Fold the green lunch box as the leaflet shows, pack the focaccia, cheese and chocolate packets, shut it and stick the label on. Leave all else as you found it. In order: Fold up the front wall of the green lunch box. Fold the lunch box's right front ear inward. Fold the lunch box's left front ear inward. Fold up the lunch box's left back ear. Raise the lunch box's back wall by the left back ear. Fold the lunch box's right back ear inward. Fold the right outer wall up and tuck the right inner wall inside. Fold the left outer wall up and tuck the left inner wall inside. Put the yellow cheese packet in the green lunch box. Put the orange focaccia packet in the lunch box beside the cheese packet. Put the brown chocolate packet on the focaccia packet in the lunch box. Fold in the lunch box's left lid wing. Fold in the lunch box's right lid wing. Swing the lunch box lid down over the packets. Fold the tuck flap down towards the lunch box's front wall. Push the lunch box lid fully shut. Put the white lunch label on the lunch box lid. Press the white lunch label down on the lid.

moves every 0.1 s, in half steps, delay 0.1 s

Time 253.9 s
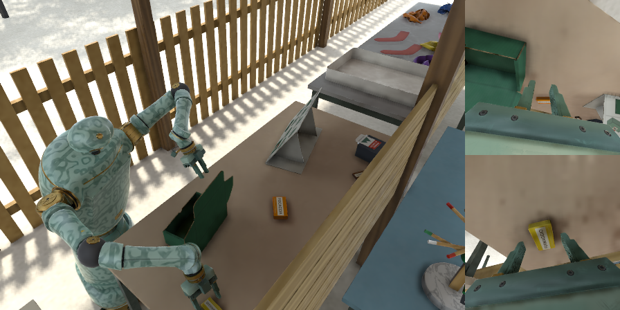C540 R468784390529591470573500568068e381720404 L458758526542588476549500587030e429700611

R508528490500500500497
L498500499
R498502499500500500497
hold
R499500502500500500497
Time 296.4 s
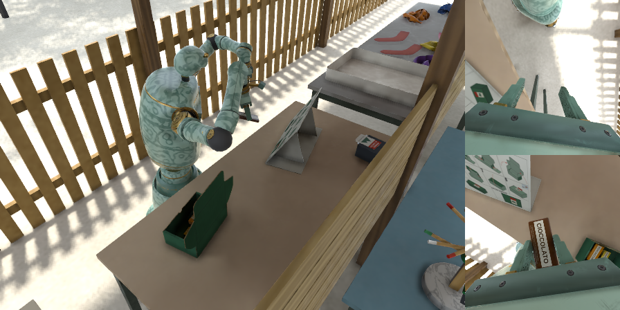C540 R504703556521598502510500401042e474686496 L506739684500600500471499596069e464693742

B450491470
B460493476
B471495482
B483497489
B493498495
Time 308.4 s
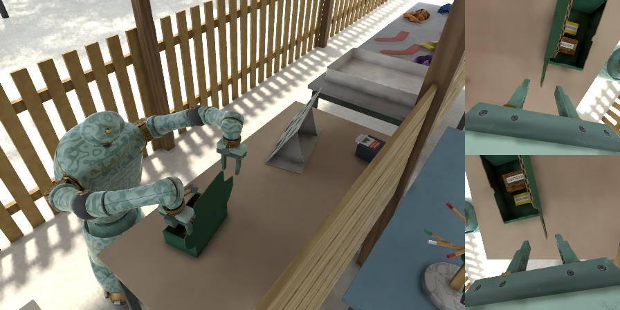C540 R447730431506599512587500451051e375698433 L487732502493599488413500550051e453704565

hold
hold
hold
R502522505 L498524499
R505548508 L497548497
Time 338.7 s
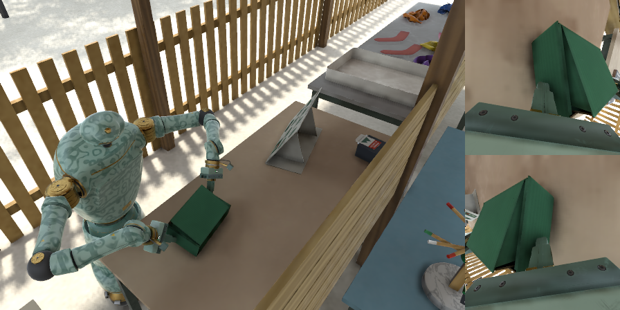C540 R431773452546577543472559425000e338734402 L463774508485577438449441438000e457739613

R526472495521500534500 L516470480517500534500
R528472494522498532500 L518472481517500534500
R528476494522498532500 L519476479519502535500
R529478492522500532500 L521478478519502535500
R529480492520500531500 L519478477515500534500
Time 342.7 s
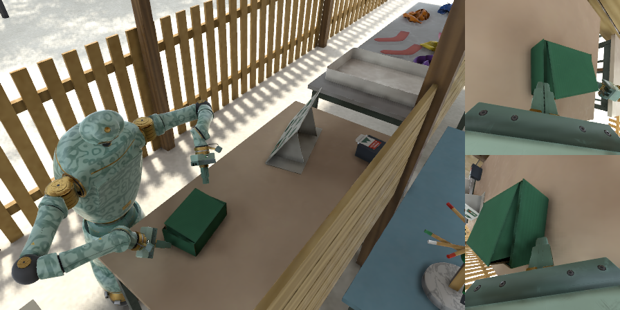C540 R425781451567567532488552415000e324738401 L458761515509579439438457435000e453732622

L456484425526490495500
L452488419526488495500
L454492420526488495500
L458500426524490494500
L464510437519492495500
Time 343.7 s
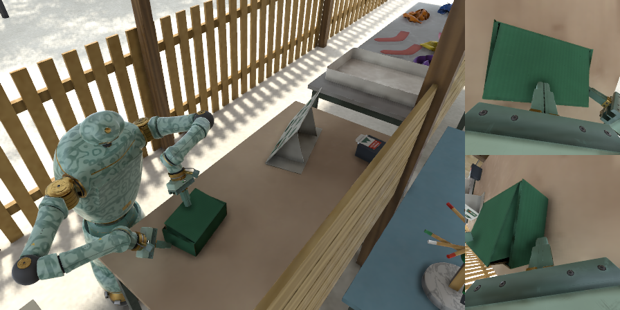C540 R425782451567567532488552415000e324739401 L442763486522593469446485417000e458714570

hold
hold
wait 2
R498498499
R499498497
hold
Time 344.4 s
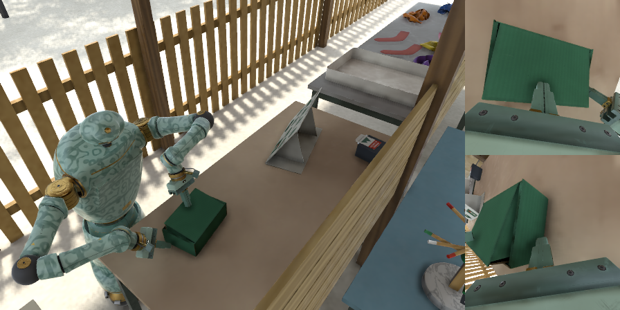C540 R425782451567567532488552415000e324739401 L442763486522593469446485417000e458714570

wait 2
L497502501
L497506501
L497510501
L497512501
L499512502
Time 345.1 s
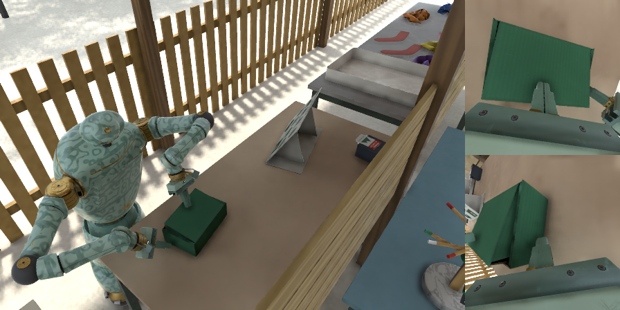C540 R425781451567567532488552415000e323738401 L442764486522593469446485417000e458715570

L499510502
L499512502
L497512501
L498512499
L498512499
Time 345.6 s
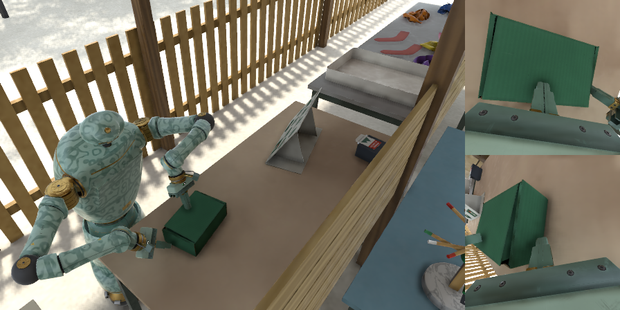C540 R425781451567567532488552415000e323739401 L442767486522593469446485417000e459717570

L499512502
L499510502
L497510501
L497508501
hold
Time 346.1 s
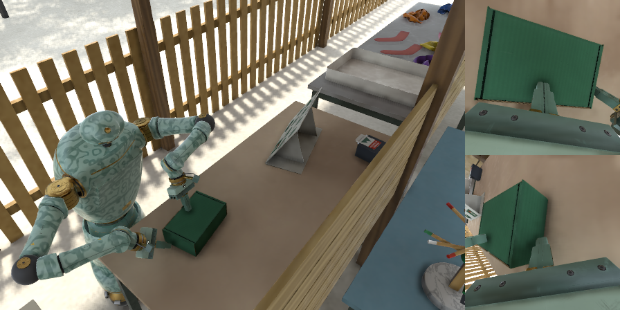C540 R425781451567567532488552415000e323738401 L441770486522593469446485417000e459718569

hold
R476484495495502513500 L500464504
R454468491489506528500 L500434511502502501540
R442458489486508535500 L497434529504512501540
R442460489488508538500e506450502 L497462548508524501535
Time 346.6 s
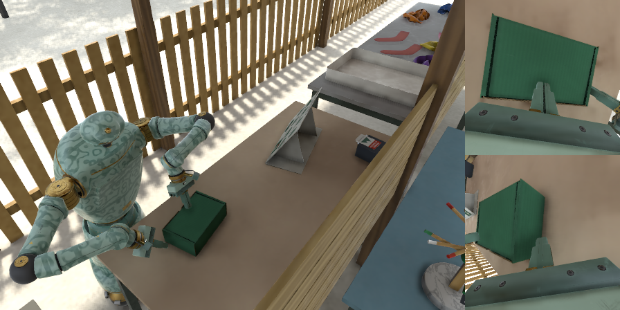C540 R421779449561574528482548414000e323735401 L442764487521593469445485418015e459715571

R444462489488508538500 L499482564513532501500
R442460490486508537500 L499490570513534501500
R440460490486508537500 L497492574513534501500
R442458489485508539500 L499492575513534501500
R442458489487508540500 L499494575515534501500
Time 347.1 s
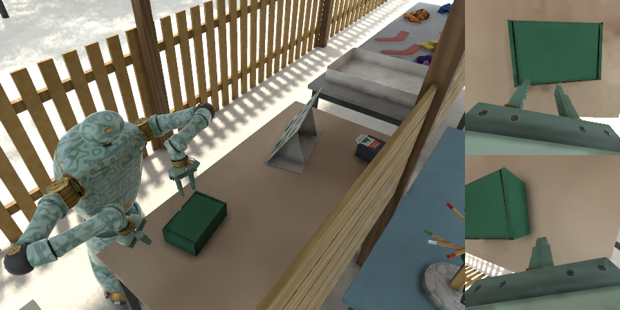C540 R406768446536592515463528412000e324724402 L441758503513596474425492434050e459712585

R442456490488508538500 L498494577515532501500
R440456490486508537500 L498492577513532501500
R444458489486508535500 L497492574513534501500
R464472493491506524500 L499492575513534501500
R484490498 L499494575515534501500
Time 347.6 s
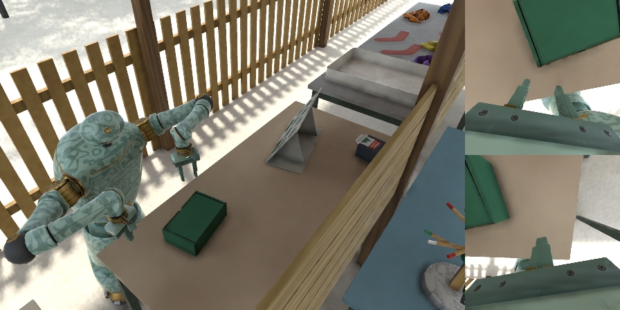C540 R391758443505600502451504413000e328713405 L441757522506598482409498459050e457711602

L499494575515534501500
L499492575513534501500
R500498500 L498492577513534501500e472494556
L500492577515534499500
L501492575515534499500
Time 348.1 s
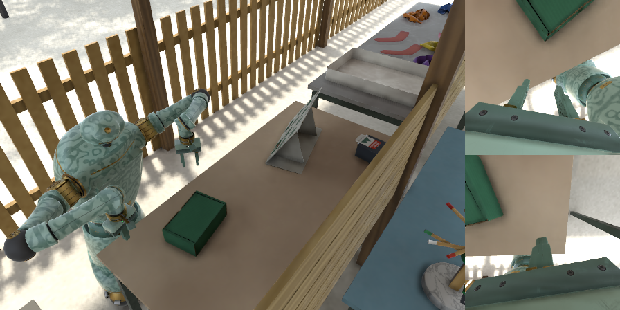C540 R390756443500600500450500413000e328711405 L441755544500600493400500492050e449711620

L501494569513530501500
L500496545508518501500
L499498519504508500500
hold
hold
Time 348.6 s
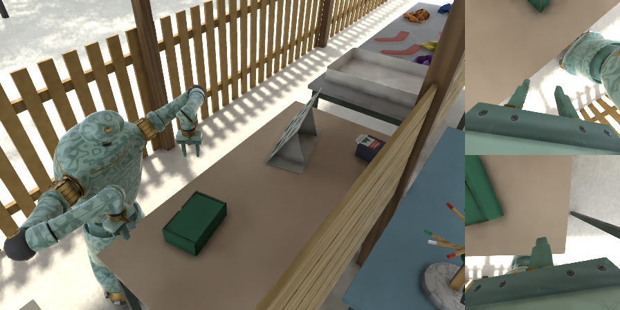C540 R390756443500600500450500413000e328711405 L441754555499600500400499510050e446712627

L500498500500498500500
hold
hold
B501504500
B502511499
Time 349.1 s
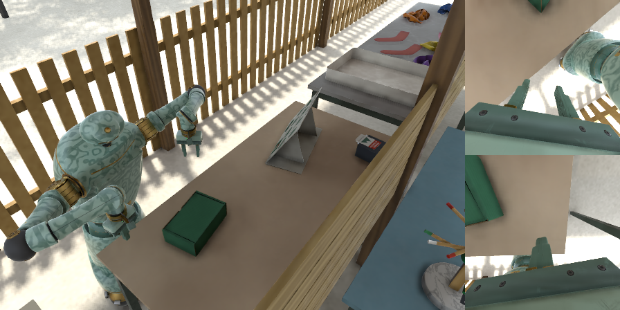C540 R390756443500600500450500413000e328711405 L441754555499600500400499509050e446712627

B503520497
B504529496
B505537496
B507544495
B508551495
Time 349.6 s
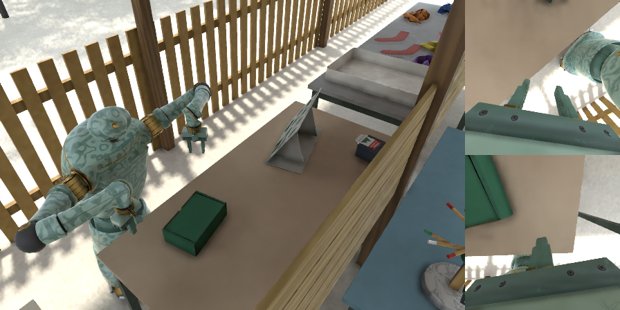C540 R396756451501600500449500414000e334711414 L448754563500600500401500510050e454712635

B509557494
B509562493
B510566492
B510569492
B511571492
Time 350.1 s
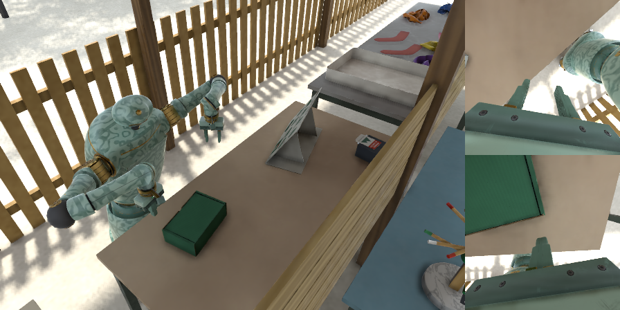C540 R413756473501600500447500415000e350711438 L468754584500600500401500512050e475712655

B511572492
B512573492
B511572492
B511570492
B510567493
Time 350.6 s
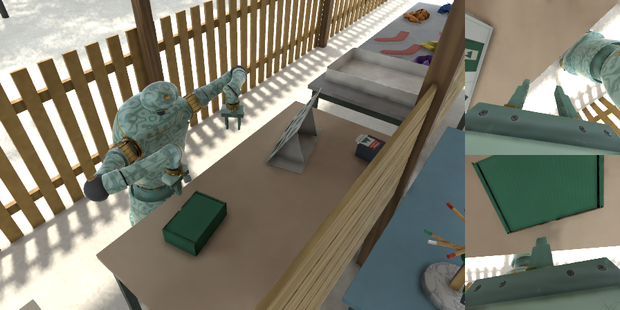C540 R435756500500600500445500417000e371711466 L493754609499600500401499515050e502712680

B510564493
B509559493
B508553494
B507547495
B506540496
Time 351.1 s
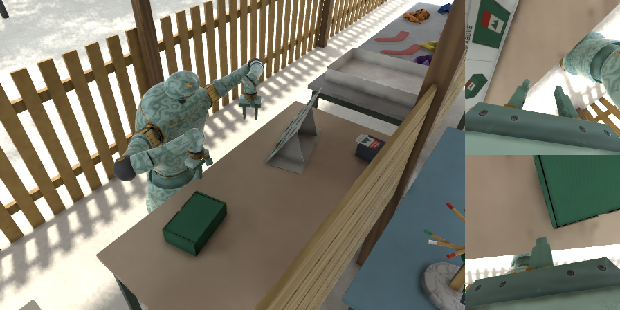C540 R454756523500600500443500418000e390711490 L515754630499600500402499518050e526712701

B505532496
B503524497
B502515498
B501507500
B502506500
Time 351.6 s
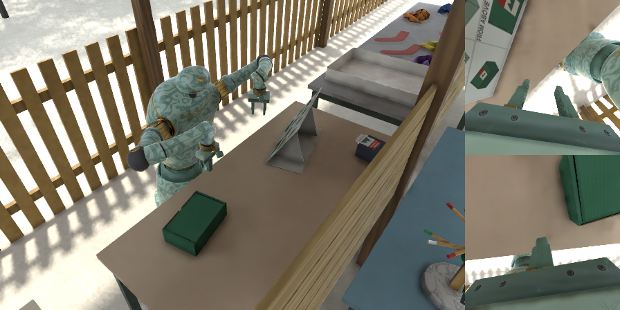C540 R463756534500600500442500419000e399711502 L526754640499600500402499519050e537712711

B504512499
B506523497
B509533496
B512542494
B514550493
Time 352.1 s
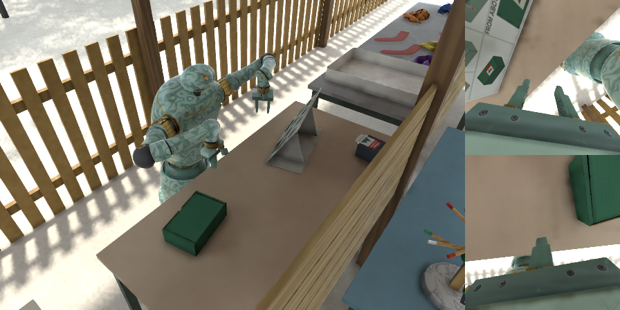C540 R470756539501600500441500419000e405711508 L533754645500600500402500520050e545712716

B515556493
B517562493
B518566492
B519568491
B519568491
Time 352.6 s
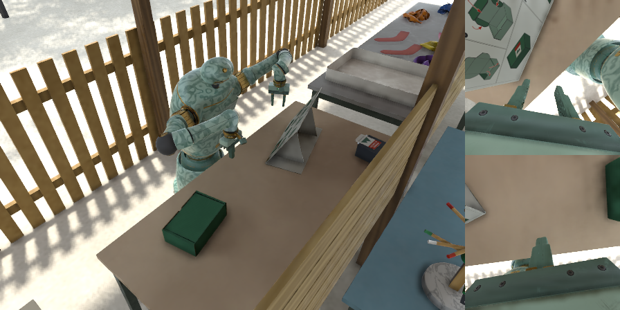C540 R491756556501600500439500421000e426711527 L557754661500600500403500522050e571712731

B519567492
B518564492
B517560493
B515555493
B513548494
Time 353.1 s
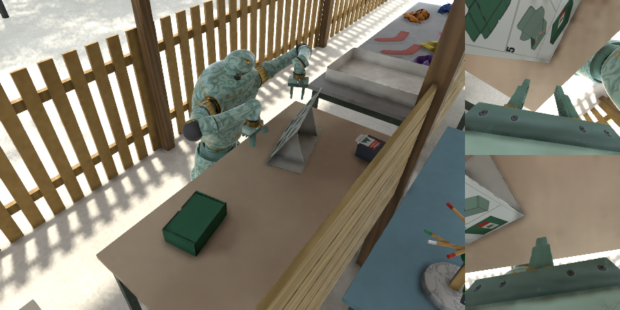C540 R517756576500600500437500423000e450711548 L586754678499600500403499525050e601712748

B511539495
B509530496
B506520498
B503510499
hold
